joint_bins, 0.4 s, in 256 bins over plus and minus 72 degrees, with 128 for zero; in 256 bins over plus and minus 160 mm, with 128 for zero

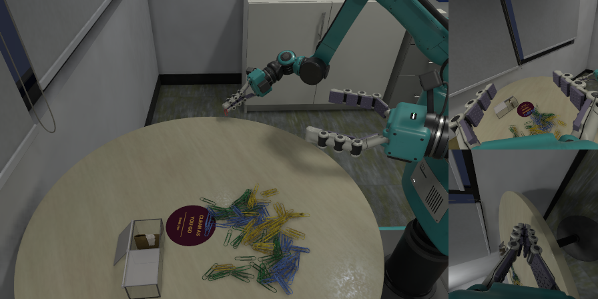R joints 31 56 160 60 60 27, 672 -341 47, 81 38 -44, -47 -2 -88, 1. L joints 27 -4 132 84 57 92, 532 195 380, 86 -50 -8, -50 -87 -1, 116. Torso joints 74. Camera 693 663 703, 0 -76 -65, -100 1 -1

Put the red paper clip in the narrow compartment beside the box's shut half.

128 128 128 128 128 128 0 128 128 128 128 128 128 255 128
